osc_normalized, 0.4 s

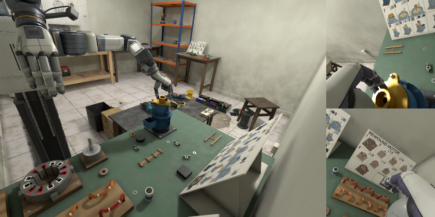R 440 116 387, 0 0 -100, 100 0 0, 96, tips 15 -12 123, 21 106 124, 4 106 125, -13 107 122, -28 104 102. L 340 558 208, -3 1 -100, -63 -78 1, 29, tips 15 -24 124, 24 -67 126, 5 -68 125, -10 -43 56, -22 -42 51. Base. Camera 920 115 537, -69 54 -48, 59 81 6

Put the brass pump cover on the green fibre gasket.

[0.000, 0.000, 0.000, 0.000, 0.000, 0.000, -1.00, 0.000, 0.000, 0.000, 0.000, 0.000, 0.000, 0.000, 0.000, 0.000, 0.000, 0.000, 0.000, 0.000, 0.000, 0.000, -0.001, -0.004, -0.019, 0.000, 0.000, 0.000, 0.83, 0.000, 0.000, 0.000, 0.000, 0.000, 0.000, 0.000, 0.000, 0.000, 0.000, 0.000, 0.000, 0.000, 0.000, 0.000, 0.000, 0.000, 0.000]
